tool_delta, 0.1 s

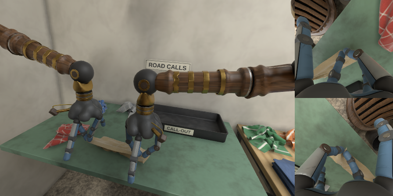R 2 402 445, -1 100 0, -97 -1 26, 1, tips 0 -11 176, 116 0 177, 0 9 176, -116 0 177. L -229 401 527, 0 100 0, -97 0 26, 0, tips 0 10 181, 126 0 173, 2 -3 181, -116 0 177. Base. Camera 485, 2 36 93, 100 -6 0

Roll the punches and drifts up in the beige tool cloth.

R488500485500500500499t500505497i500500500m500492495r500500500 L487500486500500500500t500484491i503500497m498519489r500500500 B500500500
